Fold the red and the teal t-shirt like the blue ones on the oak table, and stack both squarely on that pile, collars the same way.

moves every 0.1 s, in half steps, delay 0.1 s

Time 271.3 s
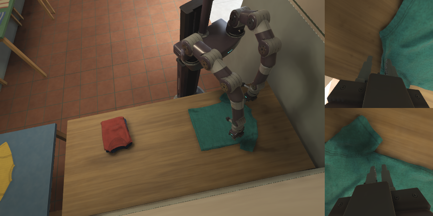C564 R605808334516597481422500437017e574695379 L638810409500600500411500454036e631685428

R478464515500498503500 L511472507500502500500
R458470524501490504500 L503472510500510500500
R435474534504484505505 L496474514500520500500
R424478540505482506500 L490474513500526500500
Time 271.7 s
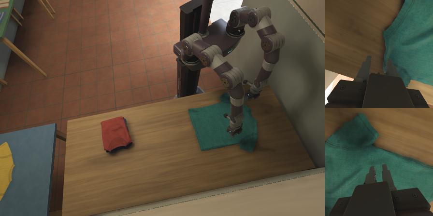C564 R599801338516597481424499435020e572684378 L640804410500600500410500457040e633679430

R424478540505480506500 L488474514500526500503
R424478540503480507500 L490474516502526499500
R424480543503480507504 L491474515502526499500
R423480544505478506500 L492474512500526500500
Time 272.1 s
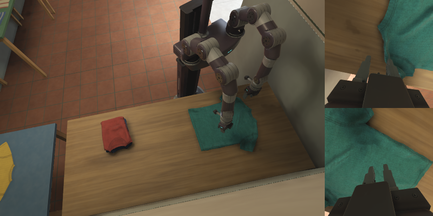C564 R585796345514598486433499426025e563675379 L638799413500600500404500473043e632673431

R424478543505478506500 L490474513500526500500
R426478542503480507500 L490474516500524500500
R424480543505480509505 L491474515500524500500
R426480542505480509500 L493476513500526500500
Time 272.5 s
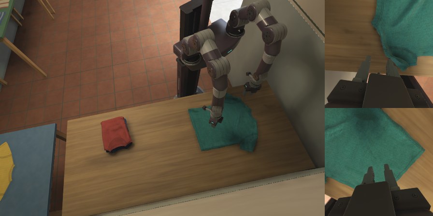C564 R566791355511599490448498415029e552669384 L636793416500600500400500495043e630667433

R424480540505480506500 L492476512500526500500
R424480540505480506500 L491474515500526500500
R426478542503480507504 L490474516500526500500
R426478542503480507500 L491474515500524500500
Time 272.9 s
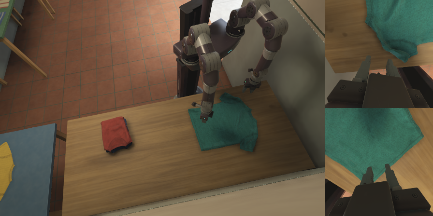C564 R550787364507600495462498408034e542663387 L634788418500600500401500516043e629662435

R426480542505480509500 L491474515500524500503
R424478540505480509500 L491474515500526500500
R431480535503482507500 L493478513503524500500
R458490524502488503500 L495486509503514500500
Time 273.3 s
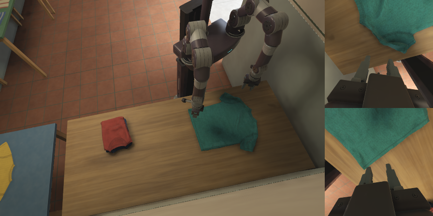C564 R536782371503600498474499403038e532656388 L632783421500600499405501532046e627656438

R484498512501496502503 L498494504500504500500
Re501498476
hold
hold
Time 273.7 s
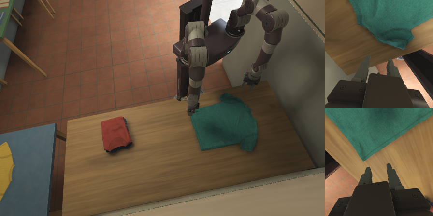C564 R528780375501600500481500402041e528654387 L631780422500600500409500541046e626655439

hold
hold
hold
R503504510500496500500 L490504503500488500500
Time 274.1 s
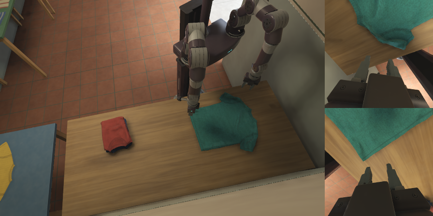C564 R528781375500600500481500402041e528654386 L632780422500600500409500540046e626655439

R505512516500492500500 L481510505500474500500
R504514517500490500500 L478512505500470500500
R502512519500490500497 L478512505498470501503
R505512519500490500500 L477512506498470501500
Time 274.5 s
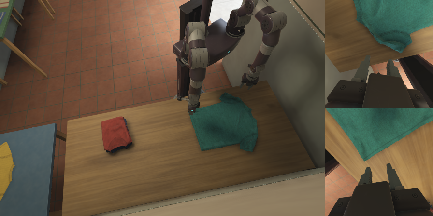C564 R529783377500600500485500401041e529657387 L629782423500600500404500529046e624656437

R505512519499490498500 L478512508500468500500
R505512519499490498500 L478512505500468500500
R504512517500492500500 L478510505500470500500
R504512517500492500500 L477510506500472500500
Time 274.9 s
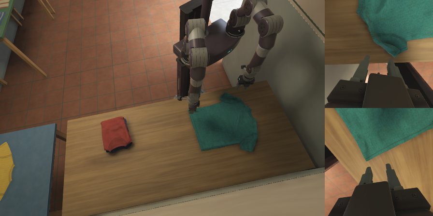C564 R530786381500600500494500400038e530660392 L623785423500600500400500502049e621658435

R504514517500490500500 L477512503500470500500
R504514517500490500500e503516520 L478512505499470498500
R504512517499490498500e502514524 L479510506499470498503
R503510520499490498500 L478510505500470500500
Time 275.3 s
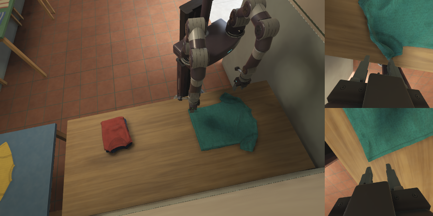C564 R531789384500600500500500400038e531663394 L619788424500600500402500481049e617661433

R505512519500490500500 L477510503500470500500
R504514517500492500500 L478510505500470500500
R504514517500492500500 L478510502500470500504
R504512517500490500500 L477512503498470501500
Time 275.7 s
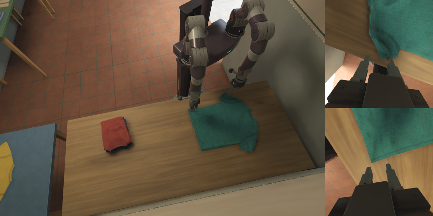C564 R531792388500600500508500400038e531667398 L614790425501600500409501459049e613663431

R505512519500490500497 L475512504498470501500
R505512519500490500500 L477510506498470501500
R504514517500492500500 L478512505498474501500
R502526512499496498500e500510500 L485520504500484500500e488520494
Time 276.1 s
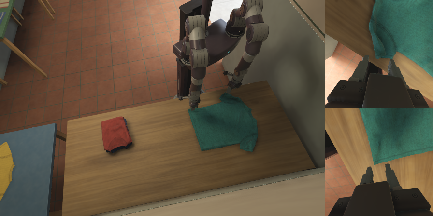C564 R533796392500600500516500401035e532670399 L608794426501600500423501436053e608666433

R501536504 L491528502
R501542502 L491532502
R500542500e503542475 L491530502e495530484
R500542503 L494532505
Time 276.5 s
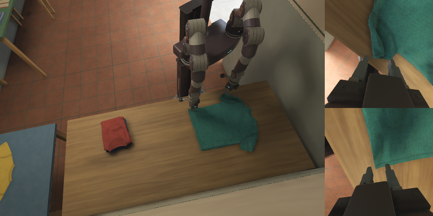C564 R533804393501600500518500402035e533677397 L605800426501600500428501431053e605672433

R500538503498500501500 L493530503
R500522503e505524483 L495516504e498518494
L500502503498500501500e501504494
hold
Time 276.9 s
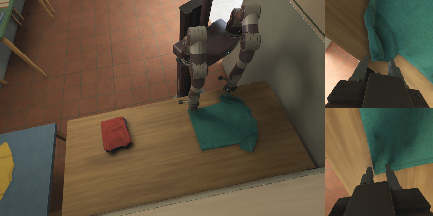C564 R533812393500600500518500402035e533685393 L604806427501600500427501431053e604678430

hold
hold
hold
R501504502 L500510503
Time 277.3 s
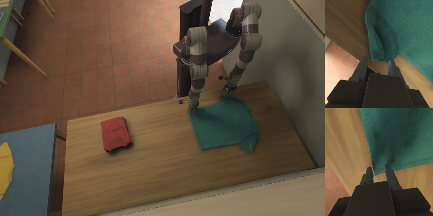C564 R533812393500600500518500402035e533685392 L604806427500600500428500431053e604678430

R503508500 L501522504
R502508499e502512483 L499526506
R502510499 L500524503
R503510500 L501522504
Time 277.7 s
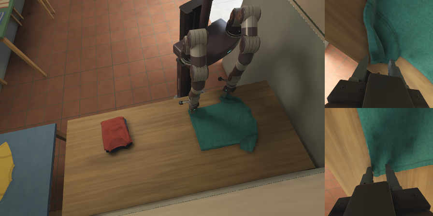C564 R533814392500600500518500402035e534687391 L604810427500600500428500431053e604682429

R503508500 L499524506
R501508502 L499524506
R502508499 L501522504
R501506502 L501512504
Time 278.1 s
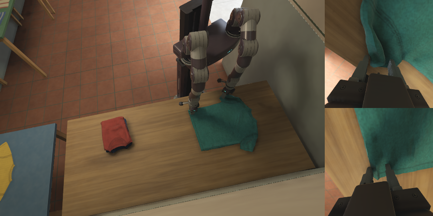C564 R533817392500600500518500402035e534689390 L604816428500600500428500431053e604688429

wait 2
R501502502
hold
R501504502
R500506503
hold
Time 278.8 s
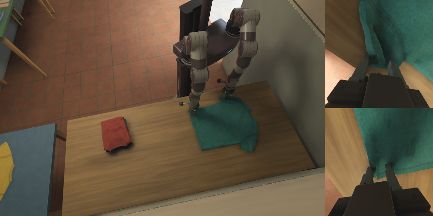C564 R534817392500600500518500402035e534690390 L604817428500600500428500431053e604690429

L500500500
hold
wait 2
R501506502
R501506502502498499496 L501498502500500500493
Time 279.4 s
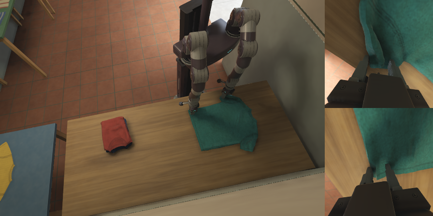C564 R534817392500600499518499402035e534690390 L604817428500600500428500431053e604690429

R500506500 L502498503
R500506500503500500495 L505500506500500500491
R502506499 L506500508
R502506499501500502494 L506498508500500500492
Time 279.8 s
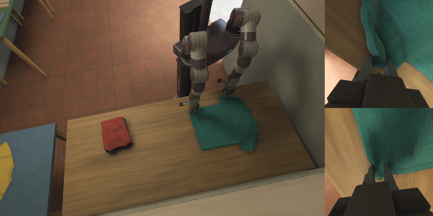C564 R534817391500600499518499402026e534690390 L604817428500600500428500431037e604690429

R502506496500500500500 L505498506
R502506496502500499495 L507500505500500500492
R502506496 L508500507
R502506496500500500495 L506498508500500500490
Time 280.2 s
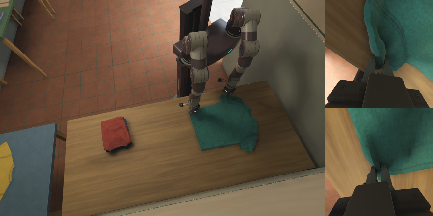C564 R534817390500600500518500402015e534690389 L606817430500600500428500431021e606690429

R502506493 L506498508
R501506494500500500497 L508500507500500500496
R502506493 L507500505
R502506493 L505500506
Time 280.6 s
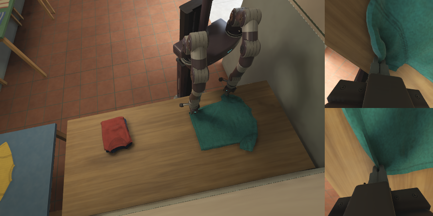C564 R534817389500600500518500402005e534690389 L607817431500600500428500431006e607690429

hold
hold
hold
hold
